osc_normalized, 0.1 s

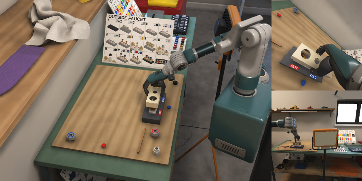R 515 -245 116, 0 0 -100, 94 34 0, 53, tips 15 12 124, 24 79 125, 7 80 125, -10 43 56, -22 42 51. Base. Camera -121 940 1152, 42 -67 -60, -85 -53 0

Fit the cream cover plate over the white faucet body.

[0.000, 0.004, -0.033, 0.000, 0.000, 0.000, 0.21, 0.000, 0.000, 0.000, 0.000, 0.000, 0.000, 0.000, 0.000, 0.000, 0.000, 0.000, 0.000, 0.000, 0.000, 0.000, 0.000, 0.000, 0.000]
